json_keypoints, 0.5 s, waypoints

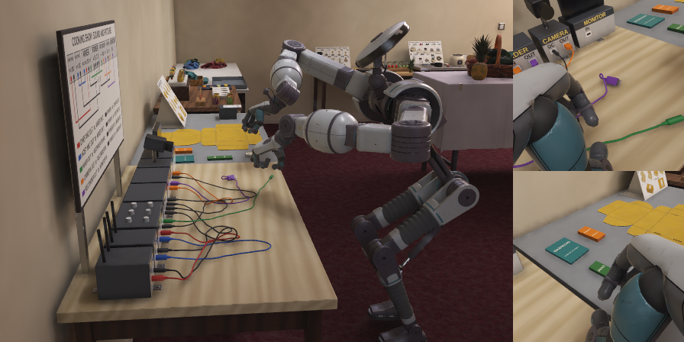R 699 -124 153, 46 20 -86, 41 -91 0, 5, tips 24 40 133, 26 77 135, 9 54 93. L 640 203 86, -12 -32 -94, -94 35 0, 13, tips 24 -35 133, 26 -81 136, 8 -54 93. Base. Camera 850 2162 702, -8 -95 -30, -100 8 0
{"right": {"points": [644.0, -148.4, 256.6, 694.0, -112.4, 152.9, 704.4, -135.7, 152.9], "thumb": [23.7, 39.6, 133.5], "index": [26.2, 77.2, 135.5], "middle": [8.9, 53.8, 92.9]}, "left": {"points": [654.6, 242.2, 198.9, 624.7, 209.2, 86.2, 655.2, 197.7, 86.2], "thumb": [24.4, -34.7, 133.4], "index": [26.2, -81.3, 135.6], "middle": [8.3, -54.3, 92.8]}, "base": [0.0, 0.0, 0.000]}

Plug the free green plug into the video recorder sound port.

{"right": {"points": [644.1, -147.7, 256.6, 694.0, -111.6, 152.8, 704.6, -135.3, 152.9], "thumb": [23.6, 40.2, 133.0], "index": [25.9, 76.8, 135.4], "middle": [8.9, 53.9, 93.1]}, "left": {"points": [654.6, 242.8, 198.7, 624.7, 209.7, 86.1, 655.3, 198.1, 86.1], "thumb": [24.5, -34.5, 133.5], "index": [26.2, -80.8, 135.5], "middle": [8.0, -54.5, 92.6]}, "base": [-8.3, -53.9, 0.000]}
